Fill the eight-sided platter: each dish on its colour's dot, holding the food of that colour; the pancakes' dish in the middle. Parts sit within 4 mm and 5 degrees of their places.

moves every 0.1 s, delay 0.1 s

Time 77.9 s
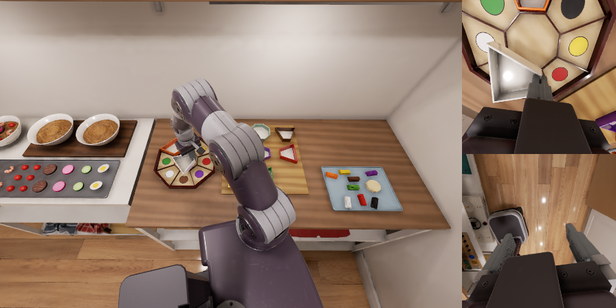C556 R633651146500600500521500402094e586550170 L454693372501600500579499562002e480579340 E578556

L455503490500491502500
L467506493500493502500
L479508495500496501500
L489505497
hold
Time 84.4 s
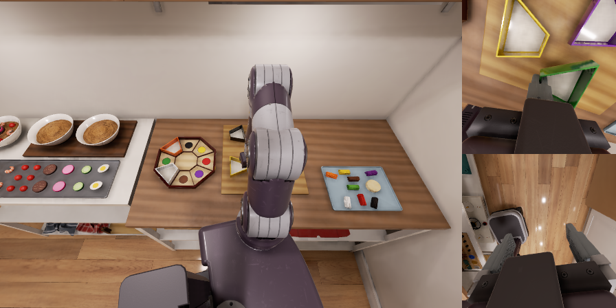C556 R633652146500600500521500402094e585550170 L523694356501600499597500524002e522568340 E578556

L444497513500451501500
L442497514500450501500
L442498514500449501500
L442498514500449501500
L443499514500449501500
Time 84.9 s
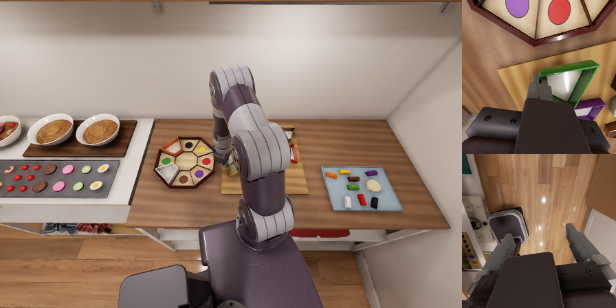C556 R633651146500600500521500402094e586550170 L491692364501600500533500595002e502570340 E578556

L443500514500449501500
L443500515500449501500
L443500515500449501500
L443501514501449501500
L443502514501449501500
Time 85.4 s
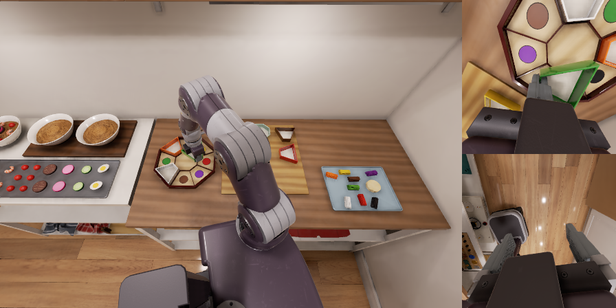C556 R633651146500600500521500402094e586550170 L461693371501600499442502581002e485577340 E578556

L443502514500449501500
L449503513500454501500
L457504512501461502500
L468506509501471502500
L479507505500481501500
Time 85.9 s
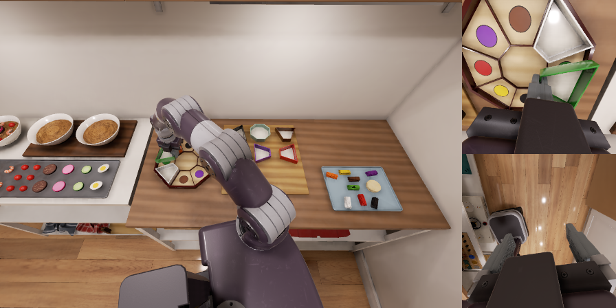C556 R634651146500600500521500402094e586550170 L435695378501600499401501512002e471591339 E578556

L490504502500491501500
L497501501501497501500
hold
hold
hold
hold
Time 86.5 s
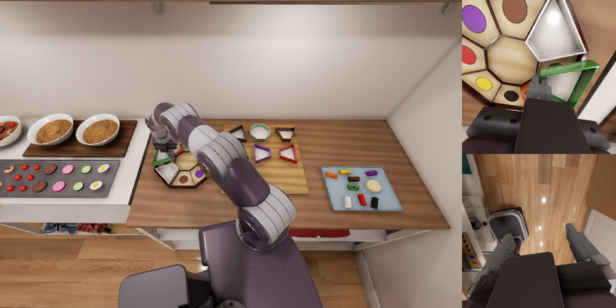C556 R633651146500600500521500402094e586550170 L431697379500600500400500499002e469597340 E578556

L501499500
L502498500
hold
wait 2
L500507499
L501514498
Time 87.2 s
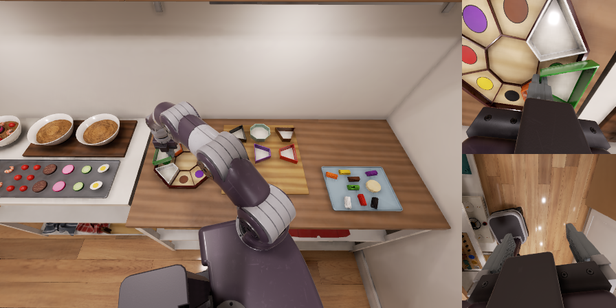C556 R633651146500600500521500402094e586550170 L431697379500600500400500500002e469596340 E578556

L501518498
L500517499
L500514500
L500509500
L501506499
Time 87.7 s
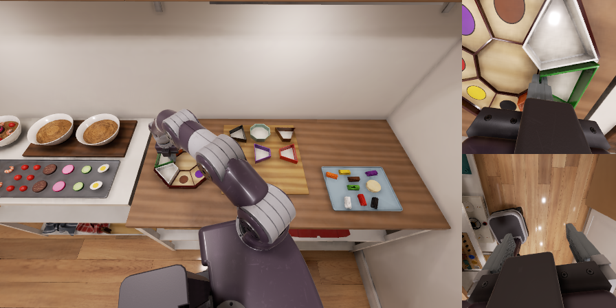C556 R633651146500600500521500402094e586550170 L431706378501600500400501500002e468604340 E578556

L500503499500500501516
hold
L501500500
hold
L501498500
L500492499
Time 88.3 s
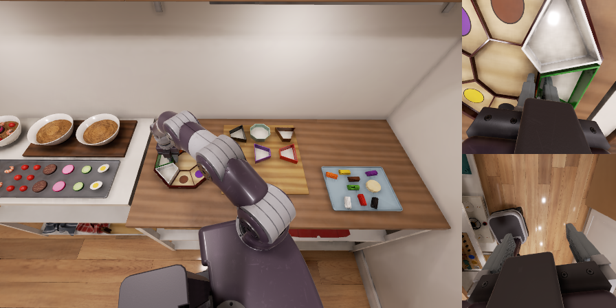C556 R633651146500600500521500402094e586550170 L431708379500600500400500500018e468605341 E578556

L500485499
L501480499
L503478499500501499500
L511479500500507499500
L521483502500515500500
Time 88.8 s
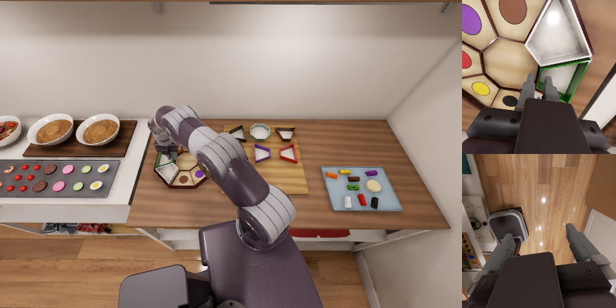C556 R633651146500600500521500402094e586550170 L431700378500600500400500500018e469599340 E578556

L536487503500524500500
L549490503499532500500
L560493504499539500500
L565495504500544500500
L567497504500546499500
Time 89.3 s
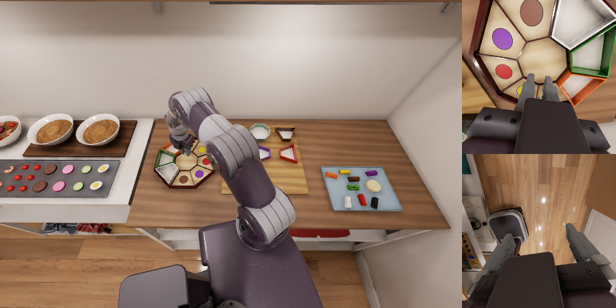C556 R633651146500600500521500402094e586550170 L452694380499600500412500547018e480585343 E578556

L567498504500545499500
L568498505500545499500
L568498505499546499500
L568499504499546499500
L568500504500546499500
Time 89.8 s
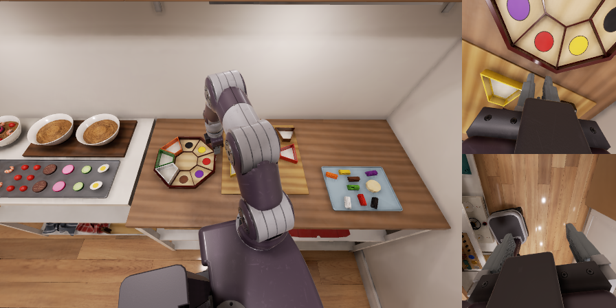C556 R633651146500600500521500402094e586550170 L488693383499600500477500597018e500577347 E578556

L568500504500546499500
L567500505500545499500
L568501505500546499500
L568501505500546499500
L567501505500545499500
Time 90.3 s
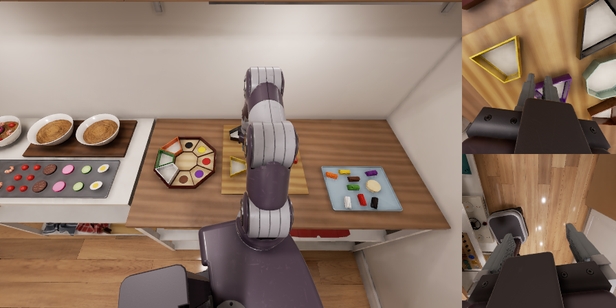C556 R633651146500600500521500402094e586550170 L524693386499600500559501581018e523576350 E578556

L566502504500545499500
L561503504500541499500
L552504503500535499500
L539506502500526499500
L525506502500517499500
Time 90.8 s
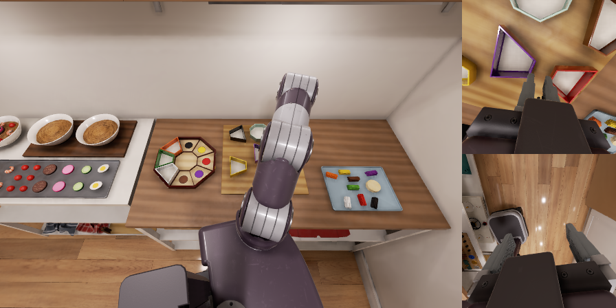C556 R633652146500600500521500402094e585550170 L556695388499600500599501517018e543581349 E578556

L512504501500509499500
hold
hold
hold
hold
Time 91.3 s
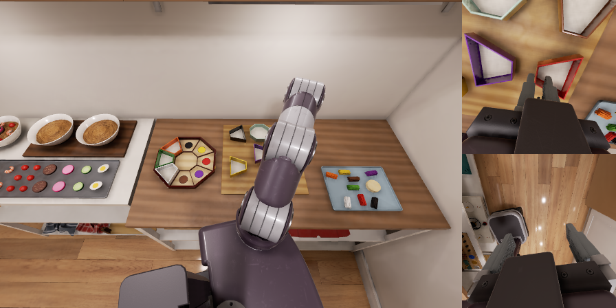C556 R633652146500600500520500402094e585550170 L563697389500600500600500501018e547584349 E578556

hold
L498499499
hold
hold
hold
L497507499
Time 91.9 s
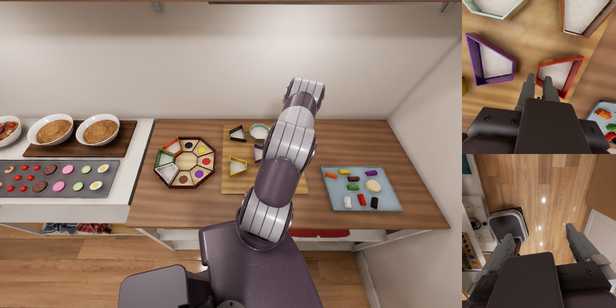C556 R633652146500600500521500402094e585550170 L563697389500600500600500501018e547584350 E578556

L495514498
L496519498
L498519499
L499514499
L500508499501501499482
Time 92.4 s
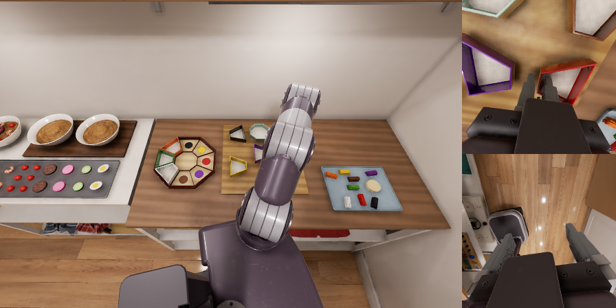C556 R633652146500600500521500402094e585550170 L561705388500600499600500501018e547589351 E578556

L500503499
L499500500500500500500
hold
hold
L500493500
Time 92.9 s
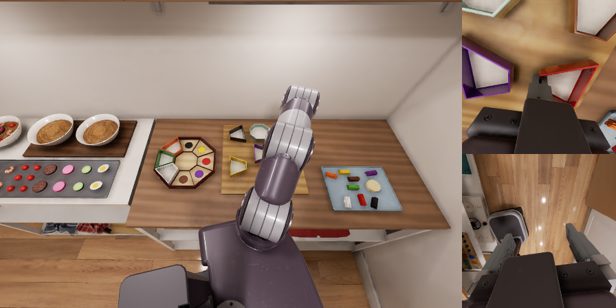C556 R633652146500600500521500402094e585550170 L561706388500600500600500500002e547591352 E578556

L499485500
L499476499
L498471499
L490476498
L478485498
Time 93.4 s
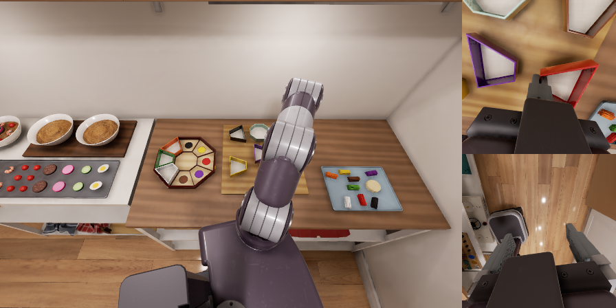C556 R633652146500600500521500402094e585550170 L561696388500600500600500500002e546584350 E578556

L464491497
L452494496
L442496494
L436497494
L434497493
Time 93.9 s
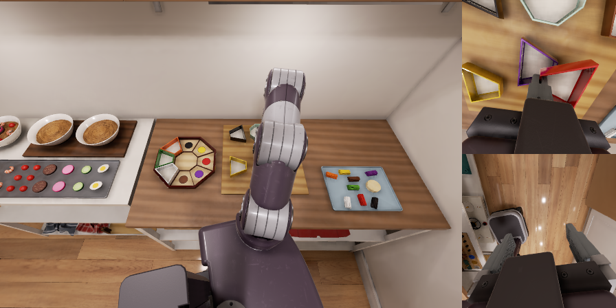C556 R633652146500600500521500402094e585550170 L541693386501600500600499500002e533577349 E578556

L434498493
L434499494
L433500494
L433500494
L433501493
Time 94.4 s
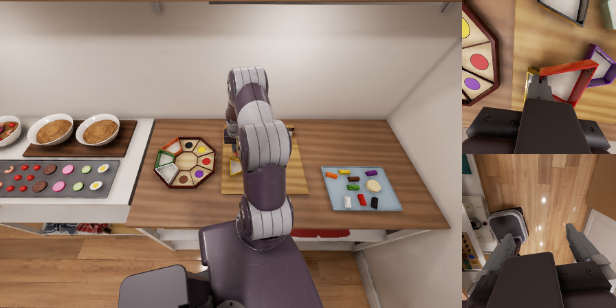C556 R633651146500600500521500402094e586550170 L503692383501600500600499500002e511575348 E578556

L433502493
L434502494
L441503494
L449504495
L462506497
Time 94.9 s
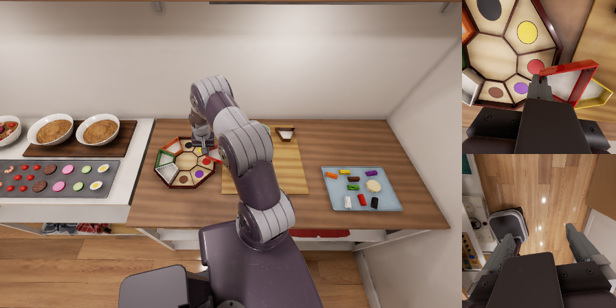C556 R633651146500600500521500402094e586550170 L470694379502600500600498500002e490579344 E578556

L475507498
L488504499
L496501499500500501500
hold
hold
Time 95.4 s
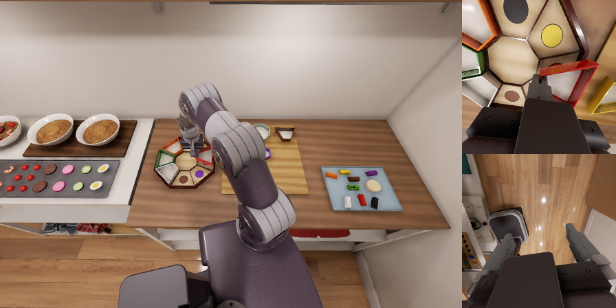C556 R633651146500600500521500402094e586550170 L460697378501600500600499500002e483584343 E578556

hold
hold
L501499500
L502499500
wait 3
L500506500
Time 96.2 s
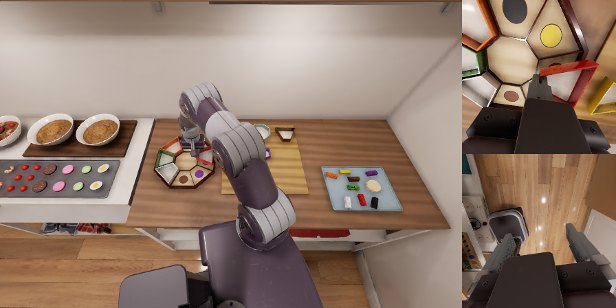C556 R633651146500600500521500402094e586550170 L461697379500600500600500500002e484584343 E578556

L500513500
L500517500
L500517500
L500514499
L500510499
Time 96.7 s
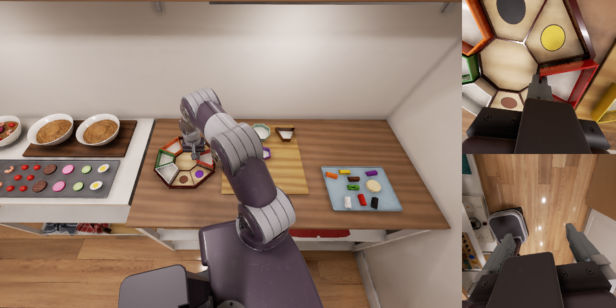C556 R633651146500600500521500402094e586550170 L461703379501600499600500501002e483590345 E578556

L500506499501500500500
L501503500501500500516
hold
hold
hold
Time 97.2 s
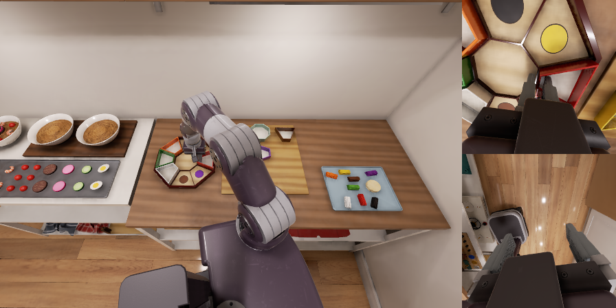C556 R633652146500600500521500402094e586550170 L461707379501600500600499501018e482592346 E578556

L500498499
L500492499
L500486499
L500480499
L501477500
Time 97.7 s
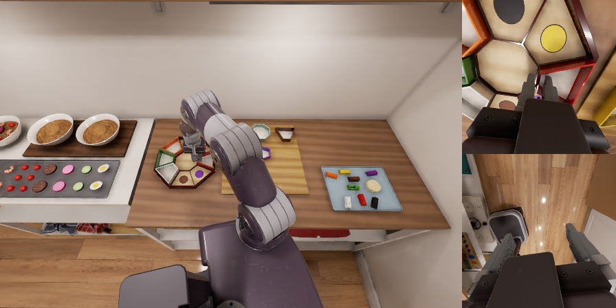C556 R633651146500600500521500402094e586550170 L461704379500600500600500501018e482590345 E578556

L507478506
L514480513500499500500
L523484522499497500500
L531488530499496500500
L537493537500495500500
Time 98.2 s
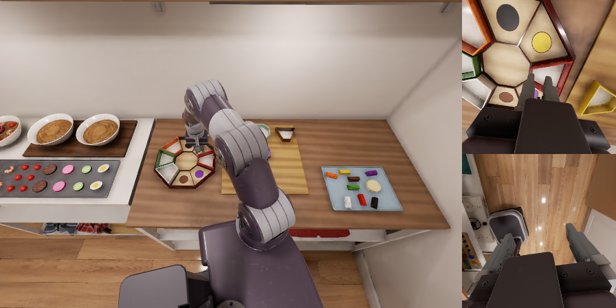C556 R633651146500600500521500402094e586550170 L466694385500600500600500503018e488583346 E578556

L541497540501495499500
L543499542501495499500
L542500541500495500500
L538502537500495500500
L533504532501496499500
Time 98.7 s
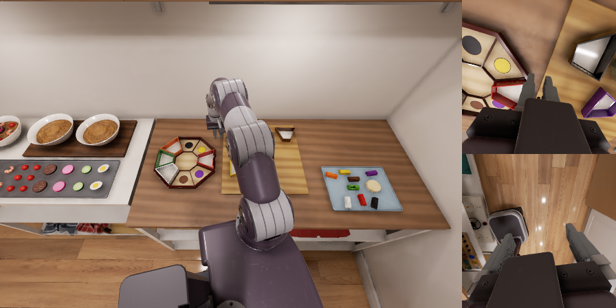C556 R633651146500600500521500402094e586550170 L487692406500600499599501512018e502589356 E578556

L524507523501497499500
L515509515501498499500
L507506507
L501502502
hold
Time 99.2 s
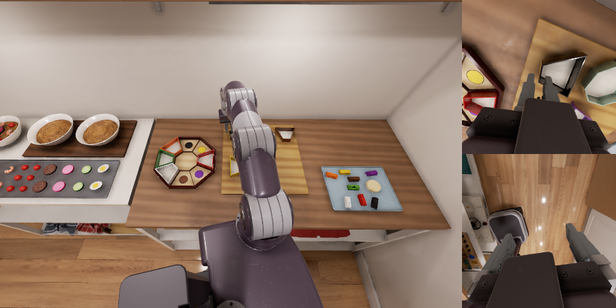C556 R633651146500600500521500402094e586550170 L499696417500600499599500517018e508600360 E578556

hold
L500499499
hold
L501504499500499500500
L502512499
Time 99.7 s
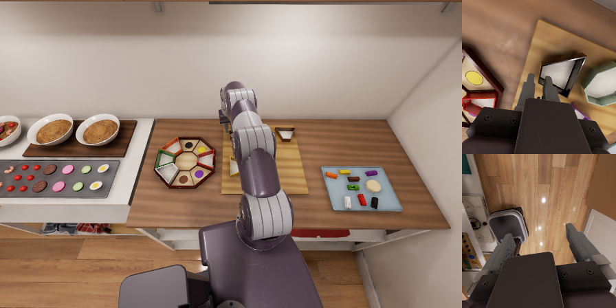C556 R633651146500600500521500402094e586550170 L499696417500600500599500517018e508600361 E578556

L502519500501499501500
L501521500
L501518499
L500511499
L500505499500500500482
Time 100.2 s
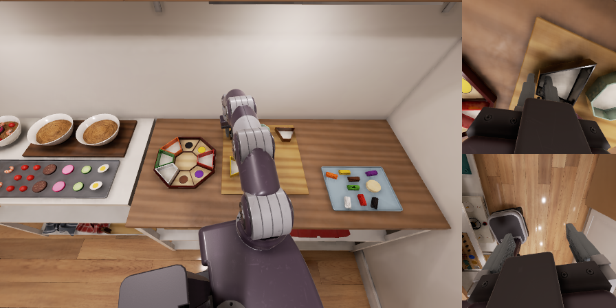C556 R633651146500600500521500402094e586550170 L499705417500600500598500518018e509607361 E578556

hold
hold
hold
L500495499
L500488499
L499479499
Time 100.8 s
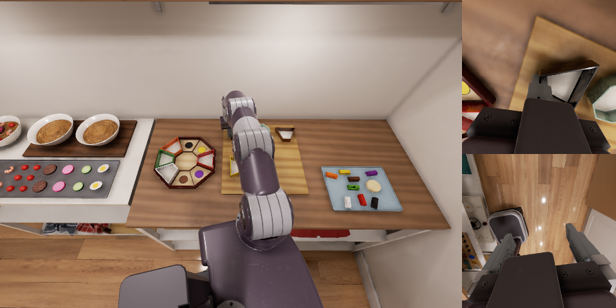C556 R633651146500600500521500402094e586550170 L500706417500600500598500518002e509608362 E578556

L499471499
L495472497500496499500
L487479493500490499500
L474487487500481500500
L461491483500472500500
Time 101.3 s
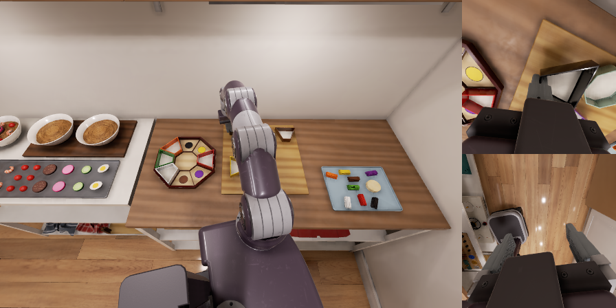C556 R633651146500600500521500402094e586550170 L498695417500600501597500522002e507597360 E578556

L451494479500465499500
L444497475500460499500
L441498473499457500500
L440499473499457500500
L444501475500459500500
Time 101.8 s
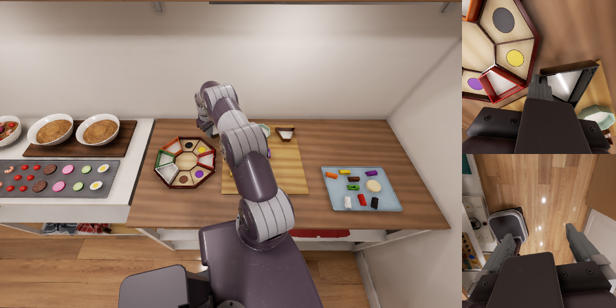C556 R633651146500600500521500402094e586550170 L471692405500600500560500580002e492593354 E578556

L450503478500463501500
L460505482500471501500
L472509487500480501500
L484508493500488501500
hold
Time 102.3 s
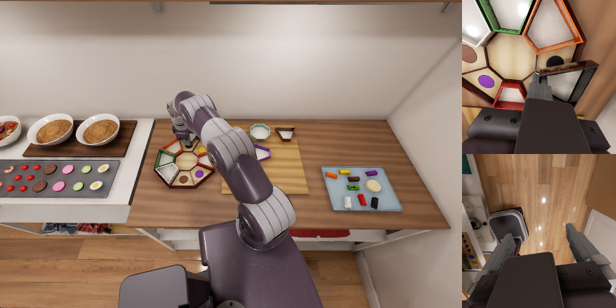C556 R633651146500600500521500402094e586550170 L447695394500600500504500600002e479597348 E578556

hold
hold
hold
L499507500
L499515500501501499500
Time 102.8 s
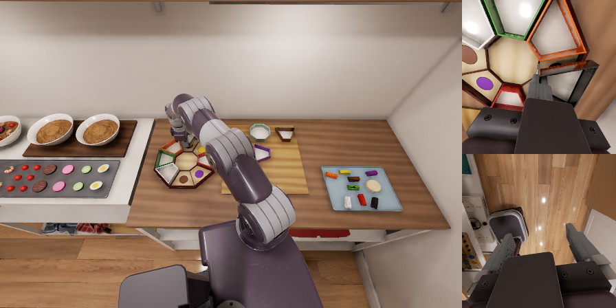C556 R633651146500600500521500402094e586550170 L446696393500600500499500600002e478598348 E578556

L499518500
L500517500
L501514499
L501509499
L500505500
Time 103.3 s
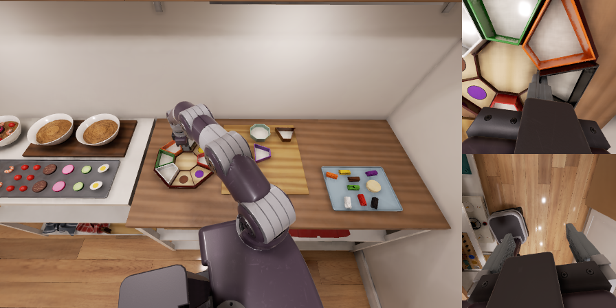C556 R633651146500600500521500402094e586550170 L445705393501600500500500600002e477606348 E578556

L500503500500500500516
L500501499
hold
hold
L501498499
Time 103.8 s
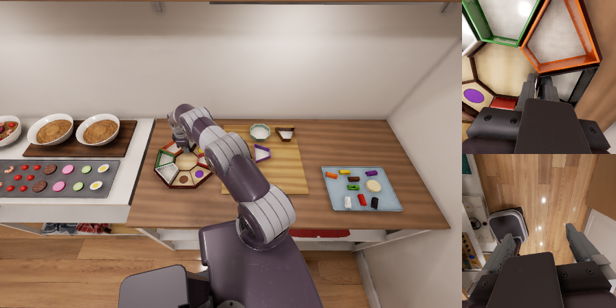C556 R633651146500600500521500402094e586550170 L445708394501600500500500600018e477608348 E578556

L501492499
L500486500
L500480500
L502477499
L510478500
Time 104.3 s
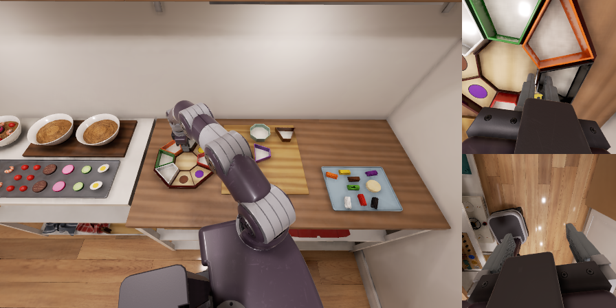C556 R633651146500600500521500402094e586550170 L445702394501600500500500600018e477603348 E578556

L521482501
L536486503
L548489506
L558492507
L564495507
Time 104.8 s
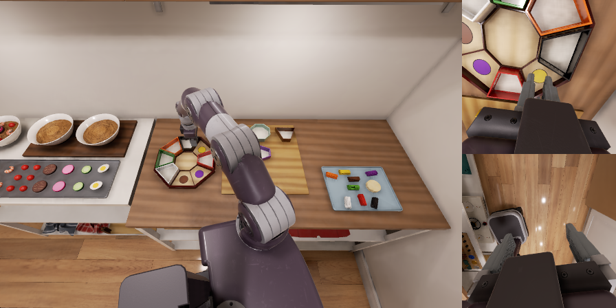C556 R633651146500600500521500402094e586550170 L457694395500600500500500600018e485591349 E578556

L565497506
L566497507
L566497507
L566498507
L566499507
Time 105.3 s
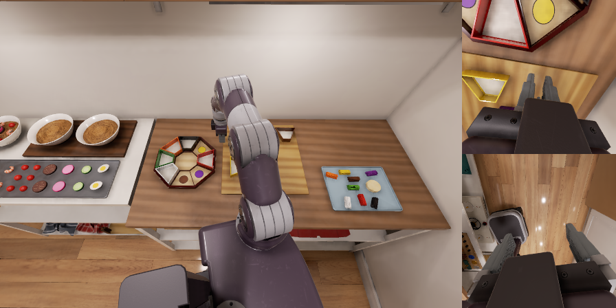C556 R633651146500600500521500402094e586550170 L494692400500600500500500600018e505583353 E578556

L567499508
L566500507
L565500507
L565500507
L566501507
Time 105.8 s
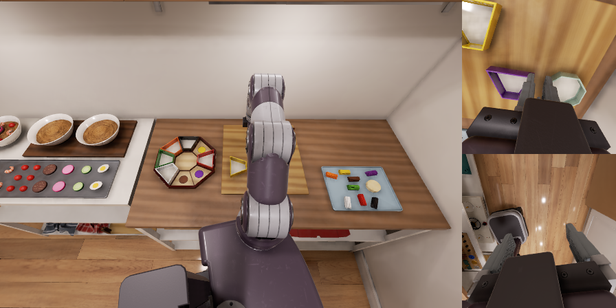C556 R633652146500600500521500402094e586550170 L529692404499600500500500600018e526584355 E578556

L566502508
L564502507
L558502506
L550503506
L537505504
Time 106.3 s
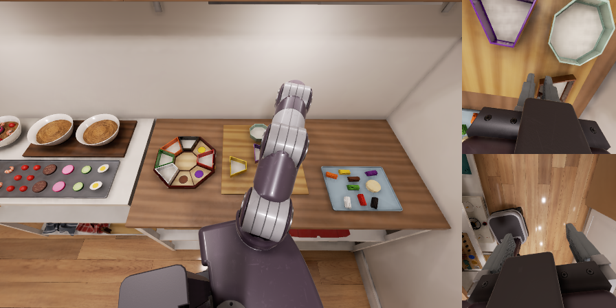C556 R633652146500600500521500402094e585550170 L563693408499600500500500600018e545593356 E578556

L524506502
L512504501
hold
hold
hold
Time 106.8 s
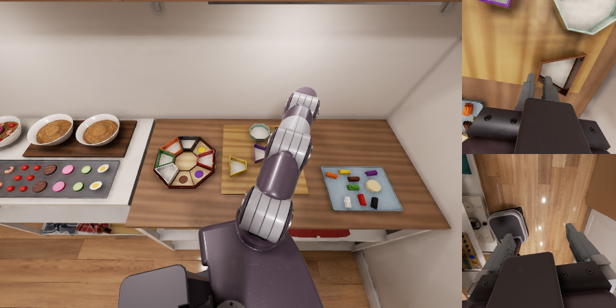C556 R633652146500600500520500402094e585550170 L575696409500600500500500600018e552601356 E578556

hold
hold
L498499500
hold
L499499499
hold
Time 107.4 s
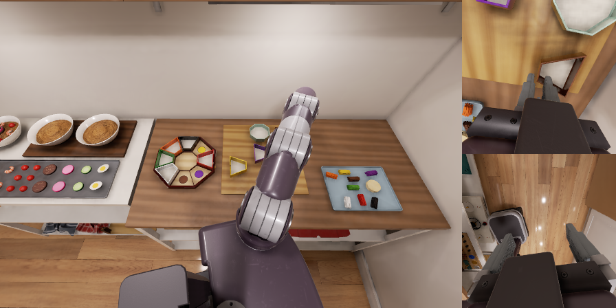C556 R633652146500600500521500402094e585550170 L574696409500600500500500600018e551601356 E578556

hold
L498508499500502500500
L496517500500503500500
L497521500
L499519500
L499514499
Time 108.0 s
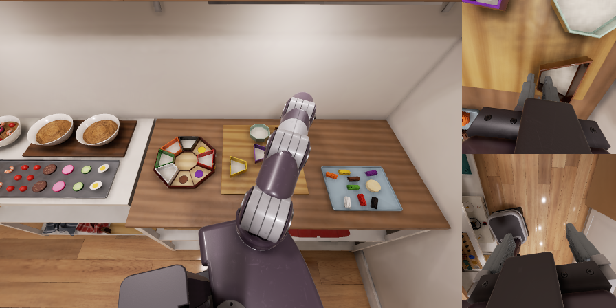C556 R633652146500600500521500402094e585550170 L573702410500600500503500600018e551606356 E578556

L499508499501500499482
L500502500
L500500499500500500500
hold
L499499500
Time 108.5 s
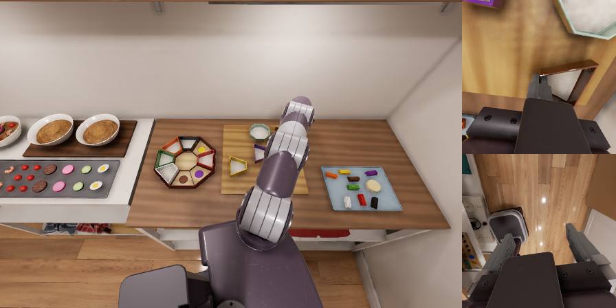C556 R633652146500600500521500402094e585550170 L574706410500600500503500600002e551610357 E578556

L499493500
L499484499
L499474499
L498470498500501500500
L491476496500506500500
